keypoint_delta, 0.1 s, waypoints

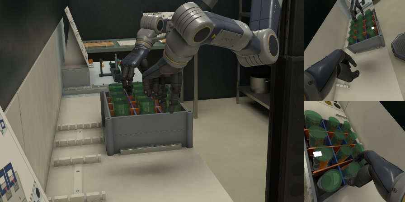R -63 339 1392, 1 100 -1, -65 0 -76, 60, tips 15 9 124, 24 84 125, 7 84 125, -10 41 65, -21 39 59. L 28 284 945, 0 100 0, 57 0 -82, 5, tips 15 -32 124, 16 -61 125, 6 -43 74, -10 -40 66, -21 -39 60. Base. Camera 475, -1 27 96, 100 3 0

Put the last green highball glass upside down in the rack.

R500441511503499504497499497t501499500i500500500m500500500r500499501l500500499 L500500500497500504503500497t500500500i499501500m500500500r500500500l500500500 B500500500
